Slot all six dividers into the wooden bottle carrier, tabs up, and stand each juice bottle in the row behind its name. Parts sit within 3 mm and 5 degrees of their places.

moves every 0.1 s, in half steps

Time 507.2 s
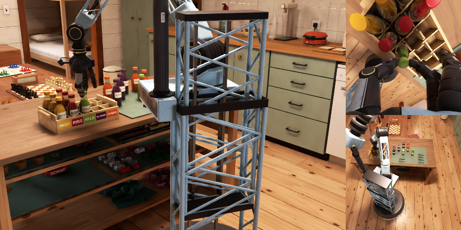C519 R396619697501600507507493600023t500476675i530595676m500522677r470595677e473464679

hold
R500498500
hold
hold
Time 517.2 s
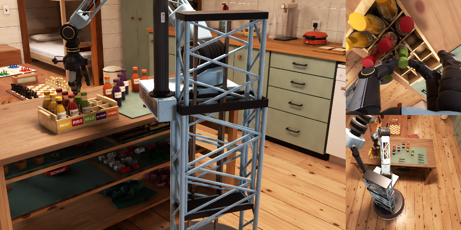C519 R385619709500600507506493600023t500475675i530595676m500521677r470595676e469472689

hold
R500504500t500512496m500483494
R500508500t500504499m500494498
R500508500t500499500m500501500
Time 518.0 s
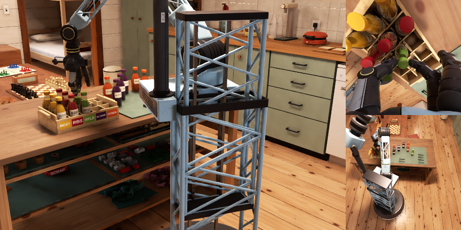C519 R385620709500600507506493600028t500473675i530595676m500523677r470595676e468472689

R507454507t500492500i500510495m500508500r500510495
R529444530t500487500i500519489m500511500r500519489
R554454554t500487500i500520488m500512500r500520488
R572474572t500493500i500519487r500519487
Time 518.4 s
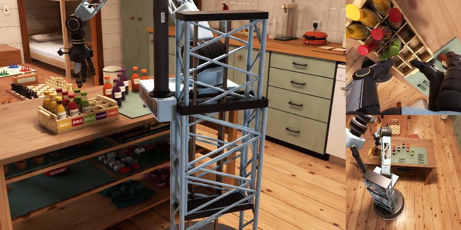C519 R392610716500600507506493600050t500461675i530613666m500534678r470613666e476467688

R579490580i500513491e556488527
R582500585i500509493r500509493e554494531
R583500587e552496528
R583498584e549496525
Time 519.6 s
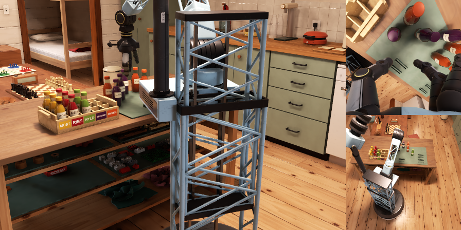C519 R442609769500600507507493600054t500460675i530624657m500537678r470625657e507465704

R583500584e547514532
R583500584e547518532
R583500584e546520531
R580498584e543520531
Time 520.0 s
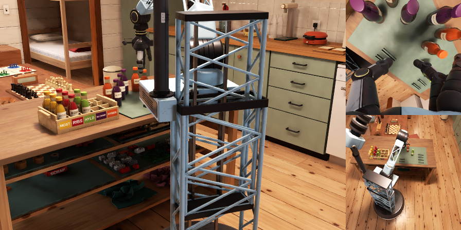C519 R459609786500600507507493600054t500460675i530624657m500537678r470625657e517469710

R582498582
R583498584
R583500584
R580500584
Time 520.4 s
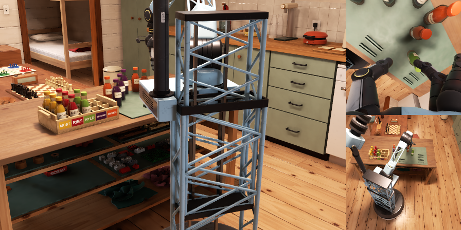C519 R476609803500600507507493600054t500460675i530624657m500537678r470625657e526474717

R575500578
R561500564501500499500e531528526
R546500545
R526500525
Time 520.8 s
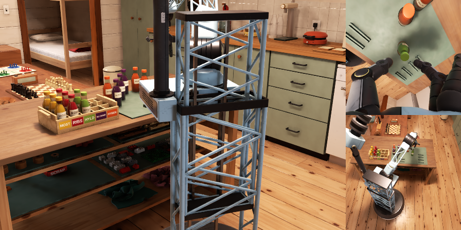C519 R488609815500600507506493600054t500460675i530624657m500537678r470625657e532479722

R508498509
hold
hold
R499514501t500501500m500499500
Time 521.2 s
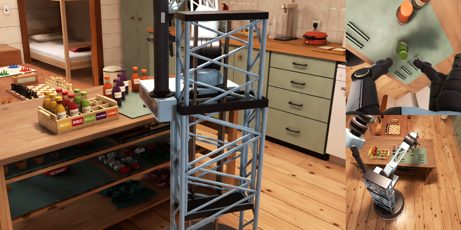C519 R488609816500600507506493600054t500460675i530624657m500537678r470625657e533480723

R497528503t500505500m500496500
R497542503t500508500m500492500
R499544501t500511500m500490500
R500538500t500511500m500489500
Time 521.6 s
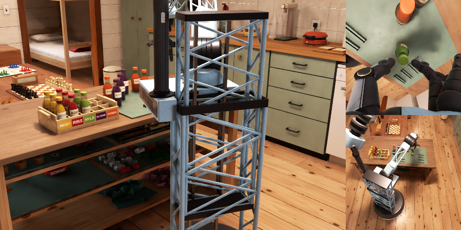C519 R488617816501600507506493600038t500468675i530624657m500529678r470625657e532483726

R499526501t500511500m500489500
Rt500502500m500496500r500499501
Rt500509498i500495504m500487496r500495505
R501500499t500514495i500493506m500477491r500493506
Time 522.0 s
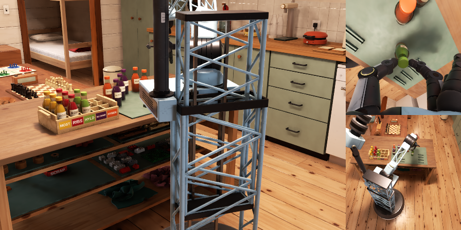C519 R488620817501600507506493600024t500474675i530622659m500522677r470623659e531485727

Rt500520492i500493506m500471487r500493506
Ri500492506m500473488r500492506
Rt500519493i500492506m500472488r500492506
Ri500492506m500473488r500492506
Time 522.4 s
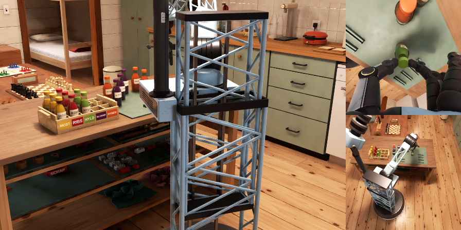C519 R488620817501600507506493600022t500476675i530613666m500521677r470613666e531485727

Ri500492505r500492505
Ri500492505m500473489r500492505
R499496499i500492505r500493504
R499484499t500518494i500492505r500493504
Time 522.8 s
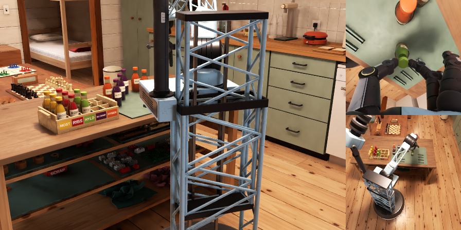C519 R488620816501600507506493600022t500476675i530604672m500521677r470604672e531484727

R494466494
R481442483t500517494i500496502m500474489r500495503
R461428468t500516494m500475490r500496502e491460464
R442430451m500477490
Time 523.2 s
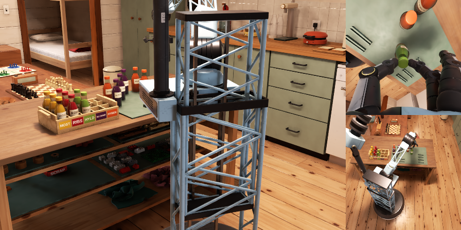C519 R482608812500600508506492599022t500476675i530599675m500521677r470599675e530479722

R429442440t500515494i500499500m500478491
R421450435t500514495i500498500r500499500
R418450432i500498501m500479492r500499500
R421448432i500497501r500498500
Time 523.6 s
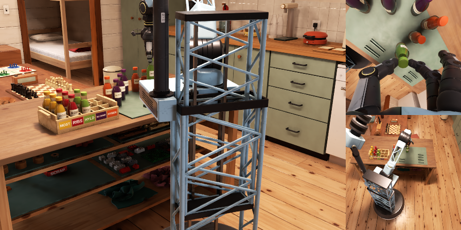C519 R466598798501600508507492599023t500476675i530597675m500521677r470597676e523470712

R422448433e474470461
R422450433
R422452433t500513495m500480492r500499501
R421450432
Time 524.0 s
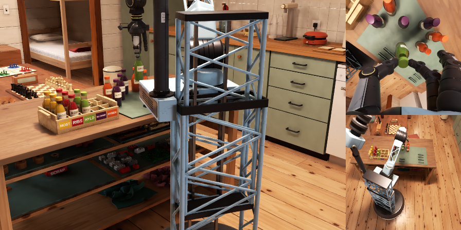C519 R452589786501600508507492599023t500476675i530594676m500521677r470595676e517464704

R419448433
R422450433
R422452433
R418464429e474490475
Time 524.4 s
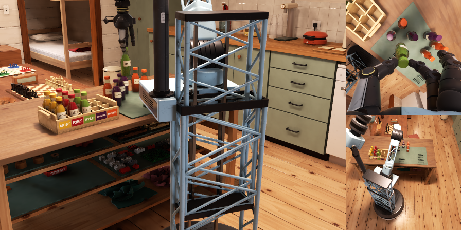C519 R434578771501600508507492599023t500476675i530594676m500521677r470594677e511459696

R415476429
R414490427
R413498426499500501500
R413504426
